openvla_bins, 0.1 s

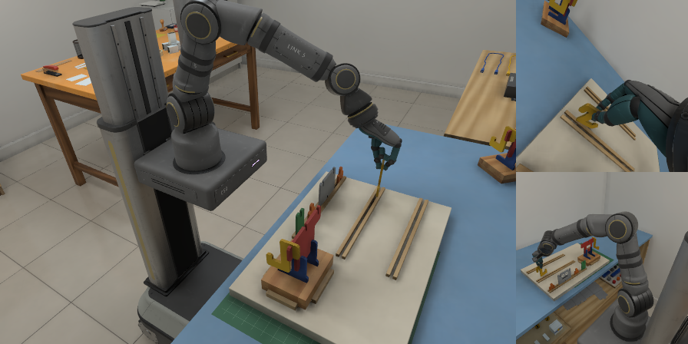R 282 -16 836, 5 83 56, 84 27 -48, 0, tips 12 34 105, 15 47 106, 6 36 56. Base. Camera 586, -5 -82 -56

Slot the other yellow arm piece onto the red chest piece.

128 128 128 128 128 128 0 128 128 128 128 128 128 128 128 128 128 128 128
